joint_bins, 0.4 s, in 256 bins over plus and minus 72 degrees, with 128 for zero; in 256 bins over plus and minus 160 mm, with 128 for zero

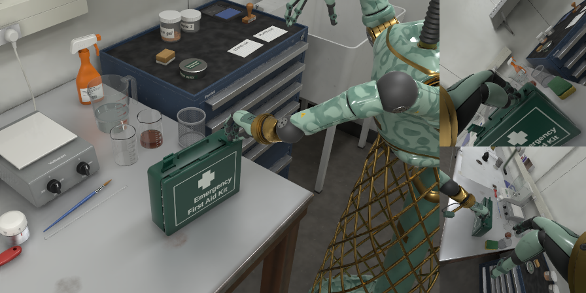R joints 153 15 88 83 -66 -98 69, 326 -20 440, 0 0 -100, 100 0 0, 81, tips 13 -10 103, 18 89 104, 3 90 105. L joints 128 26 23 92 -113 23 53, 503 78 201, 26 -33 -90, -56 71 -43, 0, tips 11 -39 103, 18 -44 106, 4 -44 105. Torso joints 791. Camera 635 979 893, -8 -78 -62, -100 9 2

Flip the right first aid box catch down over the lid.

127 128 127 127 127 128 127 255 128 128 128 128 128 128 128 128 128 123 126 130 124 129 128 126 0 132 106 113 127 143 118 129 136 123 128
